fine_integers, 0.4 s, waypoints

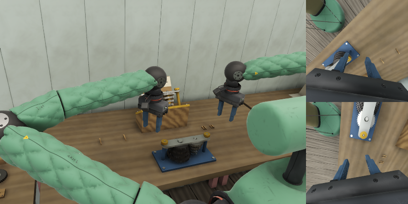R 547 -169 210, 0 0 -100, 91 41 1, 50. L 546 180 212, 0 0 -100, 80 59 0, 50. Base. Camera -244 484 768, 83 -32 -47, -33 -94 6
54733,-16936,20994,17038,26372,75,4981,54583,18014,21165,14121,27997,-22,4981,0,0,0

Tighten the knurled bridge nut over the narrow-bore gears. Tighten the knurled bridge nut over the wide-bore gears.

54146,-21997,23088,17045,26364,-20,4981,53809,23066,23184,13221,28518,-26,4981,1,4,1
